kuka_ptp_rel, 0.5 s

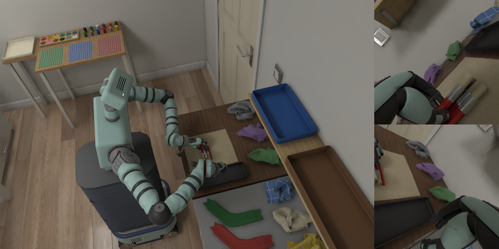R joints 58 89 -52 118 92 -54 36, 500 -288 918, 0 0 -100, 88 47 0, 28, tips 12 19 105, 18 60 106, 4 60 105. L joints 68 24 -86 107 32 -114 137, 483 -26 793, 43 -1 -90, -90 4 -43, 9, tips 12 -27 105, 17 -49 105, 3 -48 105. Torso joints 201. Base. Camera 283 -1055 2262, 8 64 -76, 97 -22 -9

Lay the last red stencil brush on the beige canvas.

L: PTP_REL {A1 0.57, A2 0.64, A3 -0.77, A4 0.37, A5 -0.78, A6 1.87, A7 -0.78}
L: GRIP(12.1)
L: SET_thumb({thumb_x -0.4, thumb_y 16.6, thumb_z 5.0})
L: SET_index({index_x 0.5, index_y -9.6, index_z 3.1})
L: SET_middle({middle_x -0.5, middle_y -7.8, middle_z 3.4})
